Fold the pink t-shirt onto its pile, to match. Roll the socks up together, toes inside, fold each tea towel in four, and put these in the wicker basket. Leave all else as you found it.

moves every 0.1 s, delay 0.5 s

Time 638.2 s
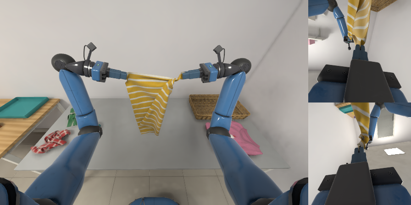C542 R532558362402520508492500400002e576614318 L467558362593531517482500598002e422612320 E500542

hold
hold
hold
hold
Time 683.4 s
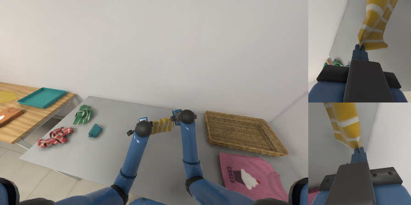C542 R534645373491576565483435574003e548653274 L483645361495573568519568429003e457654268 E500542

R501498501503504501500 L499498509503503502500
L499499504501502501500
hold
R500499500
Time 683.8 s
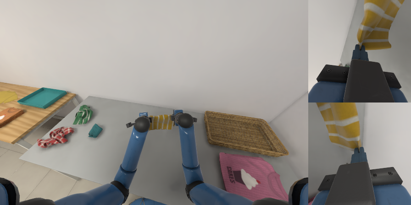C542 R536642374498567574497426567003e547655270 L483643372499567574504574433003e457653272 E500542

hold
hold
hold
hold
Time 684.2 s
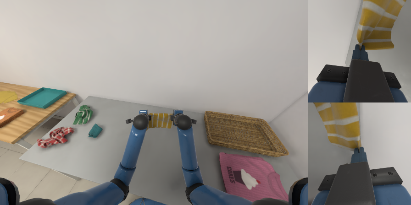C542 R536642375501564577501423564003e547655269 L483642375501565576499576435003e457653273 E500542

hold
hold
hold
hold
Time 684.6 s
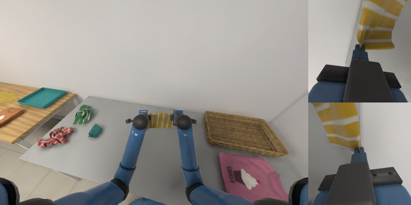C542 R536642375501564577501423564003e547655269 L483642375501565576499576435003e457653273 E500542

hold
hold
hold
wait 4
B500499499
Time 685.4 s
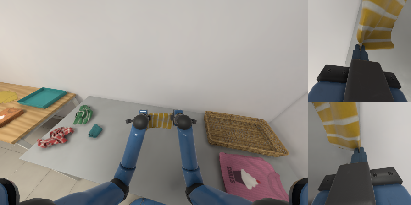C542 R536642375501564577501423564003e547655269 L483642375501565576499576435003e457653273 E500542

B500494498
B500486495
B499479492
B499472489
B499466487
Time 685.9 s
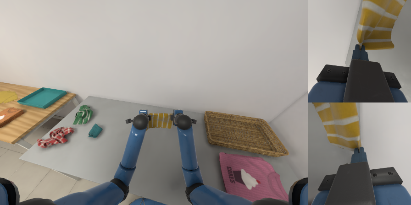C542 R536642375501564577501423564003e547655269 L483642375501565576499576435003e457653273 E500542

B499459485
B498454483
B498450481
B498447479
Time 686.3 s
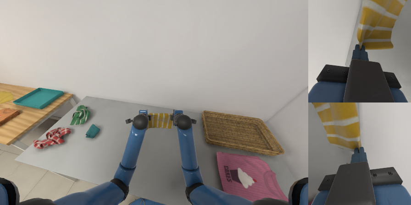C542 R536642375501564577501423564003e548655269 L483642375501565576499576435003e458653272 E500542

B498444478
B497441477
B497440477
L501499499 B497440477
